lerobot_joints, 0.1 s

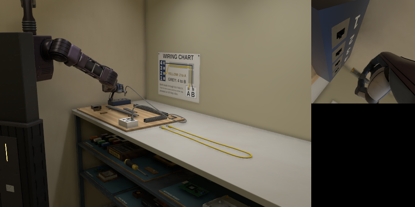R joints 55 29 -77 65 -25 -41 20, 709 -210 944, 69 -68 -26, 70 72 -1, 1, tips 15 29 90, 15 48 92, 6 38 53, -8 36 46, -19 35 43. Torso joints 737. Base. Camera -1215 -1110 1287, 92 33 -20, 34 -94 0
{"j1.pos": 55.4, "j2.pos": 28.9, "j3.pos": -76.9, "j4.pos": 65.0, "j5.pos": -25.4, "j6.pos": -41.5, "j7.pos": 19.6, "grip.pos": 1, "thumb_x.pos": 15.1, "thumb_y.pos": 29.3, "thumb_z.pos": 90.3, "index_x.pos": 15.3, "index_y.pos": 48.0, "index_z.pos": 91.9, "middle_x.pos": 5.6, "middle_y.pos": 38.0, "middle_z.pos": 52.5, "ring_x.pos": -8.3, "ring_y.pos": 36.4, "ring_z.pos": 46.4, "little_x.pos": -18.7, "little_y.pos": 35.1, "little_z.pos": 42.9, "t1.pos": 736.7, "forward.pos": 0.0, "left.pos": 0.0, "turn_left.pos": 0.0}

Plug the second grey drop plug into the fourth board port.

{"j1.pos": 56.4, "j2.pos": 28.7, "j3.pos": -81.1, "j4.pos": 63.7, "j5.pos": -27.2, "j6.pos": -41.8, "j7.pos": 17.4, "grip.pos": 0, "thumb_x.pos": 19.5, "thumb_y.pos": 57.3, "thumb_z.pos": 68.6, "index_x.pos": 22.6, "index_y.pos": 20.8, "index_z.pos": 66.7, "middle_x.pos": 5.6, "middle_y.pos": 38.0, "middle_z.pos": 52.6, "ring_x.pos": -8.4, "ring_y.pos": 36.5, "ring_z.pos": 46.1, "little_x.pos": -18.3, "little_y.pos": 35.6, "little_z.pos": 42.7, "t1.pos": 736.4, "forward.pos": 0.1, "left.pos": 0.2, "turn_left.pos": 0.0}
